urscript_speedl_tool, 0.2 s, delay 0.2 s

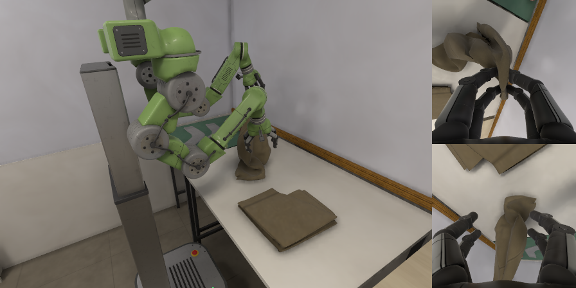R 171 444 865, 19 91 36, -98 18 4, 89, tips 18 -53 147, 18 52 146, -18 52 146, -18 -52 146. L 203 310 1157, 39 90 20, 65 -42 63, 1, tips 18 4 147, 18 -12 147, -18 -6 148, -18 10 148. Base. Camera 684, -3 44 90, 100 6 0

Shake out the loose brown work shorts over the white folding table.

speedl(in_tool([0.000, 0.000, 0.000, 0.00, 0.00, 0.00]), a=5) # right
rq_move(73) # right
set_thumb([0.000, 0.000, 0.000]) # right
set_index([0.000, 0.000, 0.000]) # right
set_middle([0.000, 0.000, 0.000]) # right
set_ring([0.000, 0.000, 0.000]) # right
speedl(in_tool([-0.008, 0.074, -0.145, -0.34, -0.08, 0.04]), a=5) # left
rq_move(255) # left
set_thumb([0.000, 0.000, 0.000]) # left
set_index([0.000, 0.000, 0.000]) # left
set_middle([0.000, 0.000, 0.000]) # left
set_ring([0.000, 0.000, 0.000]) # left
set_base([0.000, 0.000, 0.00])
